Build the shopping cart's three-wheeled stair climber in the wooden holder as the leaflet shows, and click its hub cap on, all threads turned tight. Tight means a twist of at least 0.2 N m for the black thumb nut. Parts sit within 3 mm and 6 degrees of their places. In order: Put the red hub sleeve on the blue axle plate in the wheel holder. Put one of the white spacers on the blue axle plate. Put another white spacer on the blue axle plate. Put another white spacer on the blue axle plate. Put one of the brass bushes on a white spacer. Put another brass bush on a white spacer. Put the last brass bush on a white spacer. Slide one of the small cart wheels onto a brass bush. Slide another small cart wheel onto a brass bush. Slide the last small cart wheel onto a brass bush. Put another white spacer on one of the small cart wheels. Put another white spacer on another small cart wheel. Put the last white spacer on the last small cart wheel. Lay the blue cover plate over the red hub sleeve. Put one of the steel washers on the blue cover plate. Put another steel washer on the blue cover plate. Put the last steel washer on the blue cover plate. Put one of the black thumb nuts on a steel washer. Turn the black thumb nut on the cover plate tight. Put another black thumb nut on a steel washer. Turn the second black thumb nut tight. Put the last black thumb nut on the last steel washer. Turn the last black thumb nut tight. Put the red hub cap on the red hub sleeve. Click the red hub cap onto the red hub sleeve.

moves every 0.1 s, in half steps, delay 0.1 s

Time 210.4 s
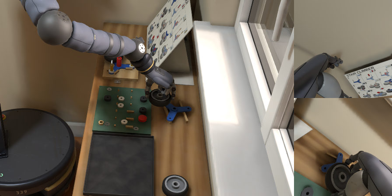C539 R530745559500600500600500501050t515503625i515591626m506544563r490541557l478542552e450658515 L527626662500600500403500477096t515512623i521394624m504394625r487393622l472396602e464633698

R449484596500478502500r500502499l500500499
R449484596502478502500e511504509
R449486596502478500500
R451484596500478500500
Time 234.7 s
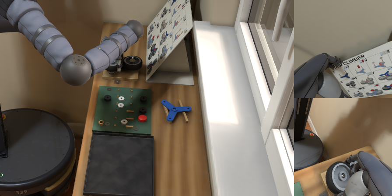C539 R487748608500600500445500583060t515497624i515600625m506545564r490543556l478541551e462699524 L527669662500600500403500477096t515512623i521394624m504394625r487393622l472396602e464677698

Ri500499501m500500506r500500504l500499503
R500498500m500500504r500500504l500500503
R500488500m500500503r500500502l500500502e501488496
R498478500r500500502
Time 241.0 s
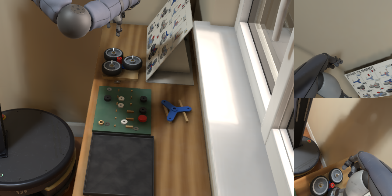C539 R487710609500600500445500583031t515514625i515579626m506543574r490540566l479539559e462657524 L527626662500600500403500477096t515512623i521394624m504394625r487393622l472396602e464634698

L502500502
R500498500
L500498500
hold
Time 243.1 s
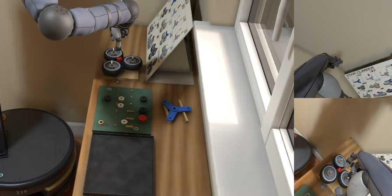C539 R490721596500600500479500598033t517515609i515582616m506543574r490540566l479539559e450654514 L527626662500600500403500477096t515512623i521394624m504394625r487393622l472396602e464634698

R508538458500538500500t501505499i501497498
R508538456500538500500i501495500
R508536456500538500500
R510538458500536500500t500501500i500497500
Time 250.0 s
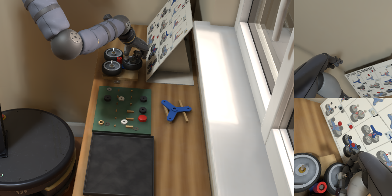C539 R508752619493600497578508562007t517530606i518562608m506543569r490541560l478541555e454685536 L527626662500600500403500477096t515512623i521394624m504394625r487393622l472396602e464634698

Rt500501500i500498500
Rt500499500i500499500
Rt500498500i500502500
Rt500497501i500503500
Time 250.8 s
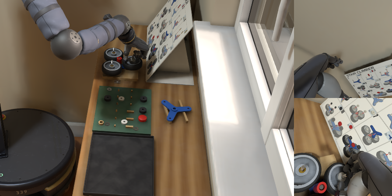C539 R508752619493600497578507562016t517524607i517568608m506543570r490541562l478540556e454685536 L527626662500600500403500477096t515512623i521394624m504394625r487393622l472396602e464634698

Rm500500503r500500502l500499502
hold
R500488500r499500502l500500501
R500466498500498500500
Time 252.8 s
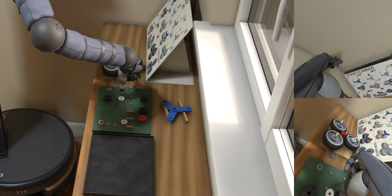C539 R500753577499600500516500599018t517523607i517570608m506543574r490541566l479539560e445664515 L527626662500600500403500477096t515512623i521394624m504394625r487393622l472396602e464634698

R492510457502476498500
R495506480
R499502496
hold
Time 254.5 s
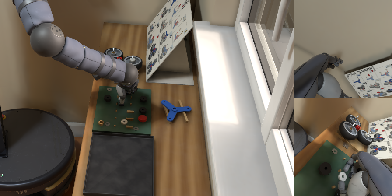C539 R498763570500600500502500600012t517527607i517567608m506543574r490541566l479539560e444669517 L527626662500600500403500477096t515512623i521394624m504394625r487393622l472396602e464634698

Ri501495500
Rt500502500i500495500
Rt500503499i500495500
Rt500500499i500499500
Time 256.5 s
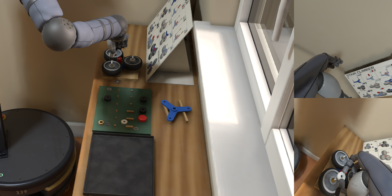C539 R487740609500600500502500600007t518531607i518561608m506544568r490541561l478540556e452666520 L527626663500600500403500477096t515512623i521394624m504394625r487393622l472396602e464634698

hold
hold
hold
R502516502489500495500
R503530504481500493500
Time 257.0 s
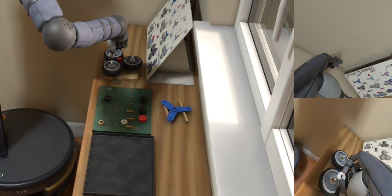C539 R487740609500600500502500600007t518531607i518561608m506544568r490541561l478540556e452666520 L527626662500600500403500477096t515512623i521394624m504394625r487393622l472396602e464634698

R503530504485500494500
R502524502492500497500
R500524500
R498524498
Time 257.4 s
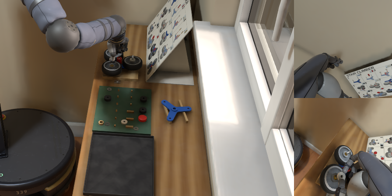C539 R488746609504599490502510599007t518531607i518561608m506544568r490541561l478540556e454670524 L527626662500600500403500477096t515512623i521394624m504394625r487393622l472396602e464634698

R500524500
R500520502
R500514500
hold
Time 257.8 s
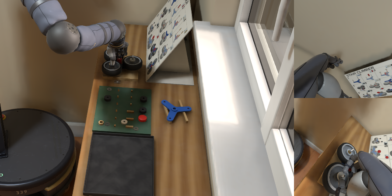C539 R488751609504599490502510599007t518531607i518561608m506544568r490541561l478540556e454672525 L527626662500600500403500477096t515512623i521394624m504394625r487393622l472396602e464634698

R498500500
hold
Rt499500499
Rt499500500i500499500
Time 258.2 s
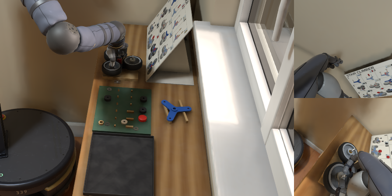C539 R488752609504599490502510599007t518531607i518561608m506544568r490541561l478540556e454672525 L527626662500600500403500477096t515512623i521394624m504394625r487393622l472396602e464634698

Rt500499500i500501500
Rt501498500i500503500
Rt501496501i500504500
Rt499493500i499509500m500500502r500500502l500500501
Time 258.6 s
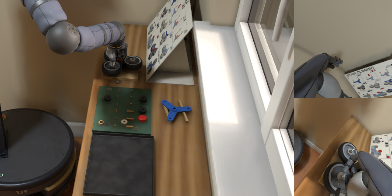C539 R488752609504599490502510599008t518529607i518562608m506544568r490541561l478540556e454672525 L527626662500600500403500477096t515512623i521394624m504394625r487393622l472396602e464634698

Rt499495500i499507500m500499504l500499502
Rt499497499m500499504l501499503
Ri499501499m500500503r500500502
Rm500500502r500500502
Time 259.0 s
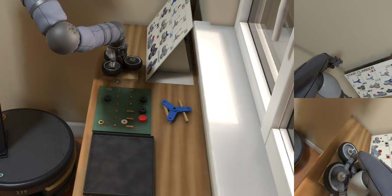C539 R488752609504599490502510599018t517523607i518571608m506543572r490541563l478539558e454672525 L527626662500600500403500477096t515512623i521394624m504394625r487393622l472396602e464634698

R500496500r500500502l500500501
R500478498
R501458494500504498500r500499501
R504460487502510498500r500499501
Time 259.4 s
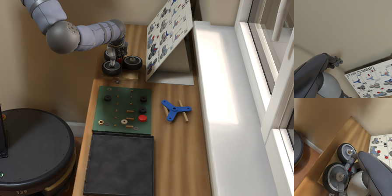C539 R488749609504599490503510599019t517523606i517571607m506543574r490541565l479539559e454671524 L527626662500600500403500477096t515512623i521394624m504394625r487393622l472396602e464634698

R503472479502514500500
R504486473502518500500
R506496469502520498500
R506502459502526498500
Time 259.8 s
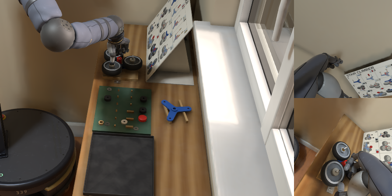C539 R489744604504599491514509599019t517523606i517571607m506543574r490540566l479539559e451667520 L527626662500600500403500477096t515512623i521394624m504394625r487393622l472396602e464634698

R509506450504534499500
R510508444504536497500
R510510444504536497500
R510510444504536497500
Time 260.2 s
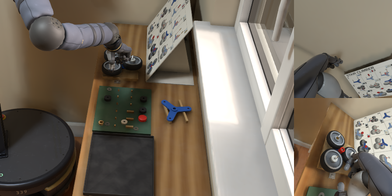C539 R491745593503600492537506593019t517523606i517571607m506543574r490540566l479539559e445662514 L527626662500600500403500477096t515512623i521394624m504394625r487393622l472396602e464634698

R510510444502538498500
R510510444502538498500
R511510446504536497500
R510510444504536499500
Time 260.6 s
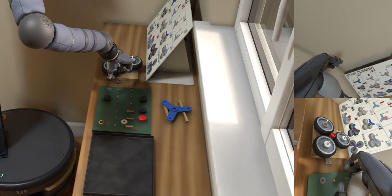C539 R493747581503600494561503579019t517523606i517571607m506543574r490540566l479539559e439658509 L527626662500600500403500477096t515512623i521394624m504394625r487393622l472396602e464634698

R510510444502538500500
R510510444502538500500
R510510444502538500500
R512510444502538498500
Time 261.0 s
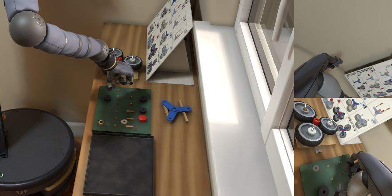C539 R496749569501600495580502559019t517523606i517571607m506543574r490540566l479539559e434655507 L527626662500600500403500477096t515512623i521394624m504394625r487393622l472396602e464634698

R510510444504538497500
R510510444504538499500
R510510444502538500500
R511510446502538500500
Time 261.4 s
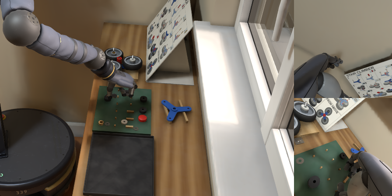C539 R498752557501600497594500535019t517523606i517571607m506543574r490540566l479539559e430654505 L527626662500600500403500477096t515512623i521394624m504394625r487393622l472396602e464634698

R511510446502538500500
R510510444502538502500
R510510444502536502500
R511510446502534500500e500498500
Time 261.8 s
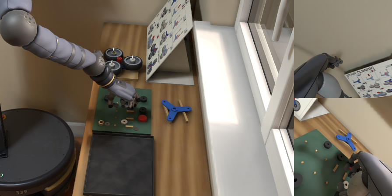C539 R500754545500600499600500507019t517523606i517571607m506543574r490540566l479539559e428654505 L527626662500600500403500477096t515512623i521394624m504394625r487393622l472396602e464634698

R510508454500532500500
R506504473500520500500
R501502490
hold
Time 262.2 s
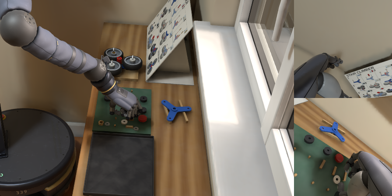C539 R502755537500600500599500489019t517523606i517571607m506543574r490540566l479539559e428654505 L527626662500600500403500477096t515512623i521394624m504394625r487393622l472396602e464634698

hold
R500520500
R498540500
R498542500
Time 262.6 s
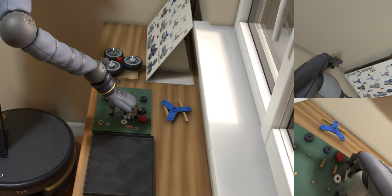C539 R502758537500600500599500489019t517523606i517571607m506543574r490540566l479539559e428655505 L527626662500600500403500477096t515512623i521394624m504394625r487393622l472396602e464634698

R500528500
hold
hold
R498500500
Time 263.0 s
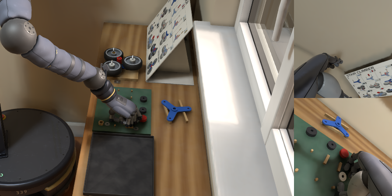C539 R502763537500600500599500489019t517523606i517571607m506543574r490540566l479539559e427661507 L527626662500600500403500477096t515512623i521394624m504394625r487393622l472396602e464634698

hold
Rt500504500i500496500
Rt500505500
Ri500496500
Ri500496501
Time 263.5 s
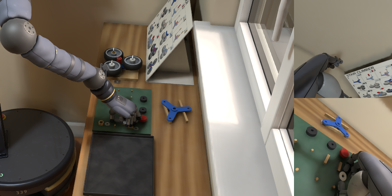C539 R501763537500600500599500489013t517527606i517567607m506543574r490540566l479539559e427661507 L527626662500600500403500477096t515512623i521394624m504394625r487393622l472396602e464634698

Rt500502500i500496501
Ri500495500
Rt500503500i500495500
Rt500503500i500495500
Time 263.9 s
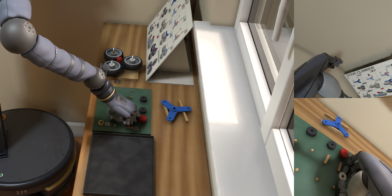C539 R501763537500600500599500489008t517529606i518563608m506543574r490540566l479539559e427661507 L527626662500600500403500477096t515512623i521394624m504394625r487393622l472396602e464634698

Rt500500499i500499499
Rt500501499i500499499m500500498r500500498l500500498
R500500500t501502499i501497499m500500497r500500497
R500486500m500500497l501500497
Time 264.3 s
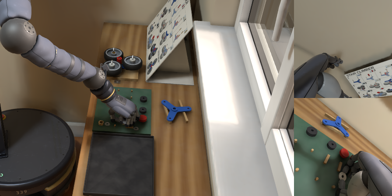C539 R501763537500600500599500489007t517530606i518562607m506543573r490540565l479539558e427661507 L527626662500600500403500477096t515512623i521394624m504394625r487393622l472396602e464634698

R501472504m500500497r500500498
R498460527r500501498l500501498
R492456556
R487464583500498500500
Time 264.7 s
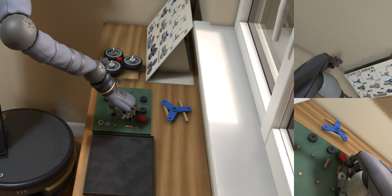C539 R501757541500600500599500489007t518530607i518561608m506543569r490541562l479540555e427657505 L527626662500600500403500477096t515512623i521394624m504394625r487393622l472396602e464634698

R485474599
R484480605500496502500
R484482607
R484482607500496500500e512562531
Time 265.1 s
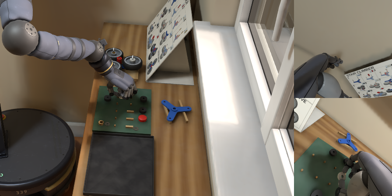C539 R498751561500600500600500491007t518530607i518561608m506543569r490541561l478540555e428663508 L527626662500600500403500477096t515512623i521394624m504394625r487393622l472396602e464634698

R484480607
R484480607500498500500
R482480607500496500500
R484480607
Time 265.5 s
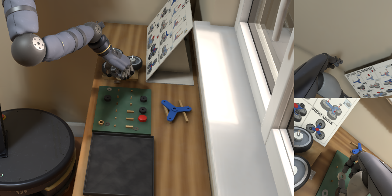C539 R495747584500600500600500493007t518530607i518561608m506543569r490541561l478540555e431678516 L527626662500600500403500477096t515512623i521394624m504394625r487393622l472396602e464634698

R484482607500498500500e524566569
R484484607500496500500
R484484607
R484486607
